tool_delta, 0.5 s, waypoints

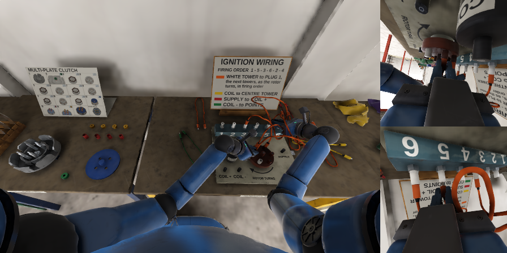R 445 590 491, -41 53 74, -87 1 -49, 13. L 303 616 332, 77 61 19, -24 0 97, 13. Base. Head 0 52. Camera 711, 0 79 62, 100 0 0

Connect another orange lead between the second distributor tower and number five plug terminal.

R497502503500502501487 L501500500500501500487 B500500500
